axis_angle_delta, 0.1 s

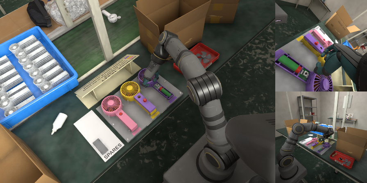R 470 -39 75, 1 5 -100, 5 100 5, 13, tips 14 22 91, 14 57 92, 6 37 62. Base. Camera -3 350 922, 47 -31 -83, -66 -74 -10

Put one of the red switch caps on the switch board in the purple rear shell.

position: -1.5 6.0 0.3; rotation: -0.59 0.02 0.81 3.1; thumb: 0.0 -0.1 0.0; index: 0.0 -0.1 0.0; middle: 0.0 0.0 0.0
base: 0.0 0.0 0.0
